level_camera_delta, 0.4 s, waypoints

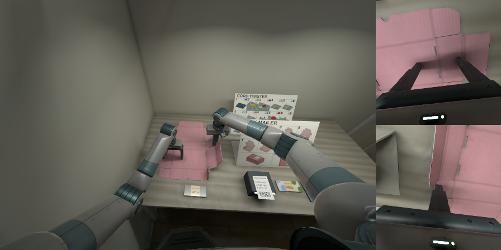R 177 764 541, 0 100 0, -100 0 5, 0. L -99 793 456, 0 100 0, -100 0 5, 110. Base. Camera 808, 0 73 68, 100 0 0

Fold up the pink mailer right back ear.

R529535502501500500500 L500523499500500501501 B500500500
